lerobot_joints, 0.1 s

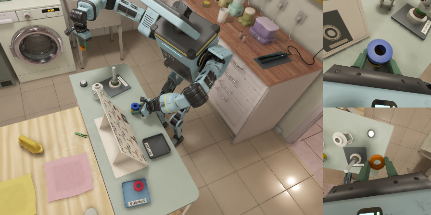R joints -30 121 65 89 106 -95 -161, 515 -412 271, 0 0 -100, 14 -99 0, 40. L joints 129 21 -145 115 -29 -23 -53, 463 20 18, 33 -69 -64, -91 -42 -1, 51. Torso joints 414. Base. Camera 1105 722 1241, -50 -38 -78, -71 70 11
{"right_j1.pos": -30.2, "right_j2.pos": 120.7, "right_j3.pos": 65.1, "right_j4.pos": 89.2, "right_j5.pos": 106.4, "right_j6.pos": -94.9, "right_j7.pos": -161.1, "right_grip.pos": 37, "left_j1.pos": 128.7, "left_j2.pos": 21.3, "left_j3.pos": -145.1, "left_j4.pos": 115.0, "left_j5.pos": -28.6, "left_j6.pos": -22.7, "left_j7.pos": -53.2, "left_grip.pos": 46, "t1.pos": 413.5, "forward.pos": 0.0, "left.pos": 0.0, "turn_left.pos": 0.0}

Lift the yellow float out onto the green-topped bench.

{"right_j1.pos": -30.2, "right_j2.pos": 120.7, "right_j3.pos": 65.1, "right_j4.pos": 89.2, "right_j5.pos": 106.4, "right_j6.pos": -94.9, "right_j7.pos": -161.2, "right_grip.pos": 31, "left_j1.pos": 128.6, "left_j2.pos": 21.2, "left_j3.pos": -145.1, "left_j4.pos": 114.9, "left_j5.pos": -28.7, "left_j6.pos": -22.7, "left_j7.pos": -53.2, "left_grip.pos": 64, "t1.pos": 413.5, "forward.pos": -0.1, "left.pos": 0.2, "turn_left.pos": 0.0}
